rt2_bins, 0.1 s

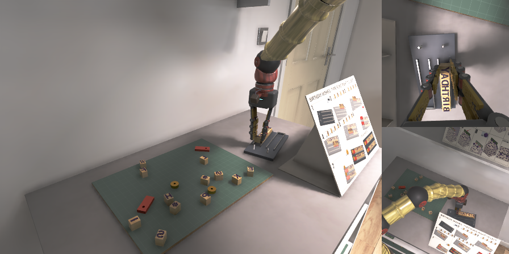R 620 -439 57, 0 -1 -100, 100 9 0, 23. Base. Camera 307 345 445, 59 -70 -40, -77 -64 -1

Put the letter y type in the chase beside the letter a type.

0 127 128 127 128 128 128 217 128 128 128
